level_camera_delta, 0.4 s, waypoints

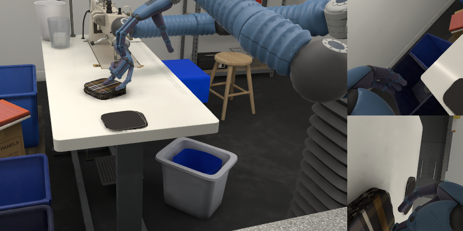R -206 509 1321, -49 71 -50, 73 2 -69, 20, tips 18 18 145, 23 80 142, 5 25 78, -8 23 71. L -59 301 1050, 0 100 0, 96 0 29, 116, tips 15 27 139, 23 -111 142, 6 -111 142, -11 -111 137. Camera 1307, 2 43 90, 100 -5 0

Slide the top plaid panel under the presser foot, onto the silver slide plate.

R500512501500501500500t500500500i500500500m500500499r500500500 L500500500500500500500
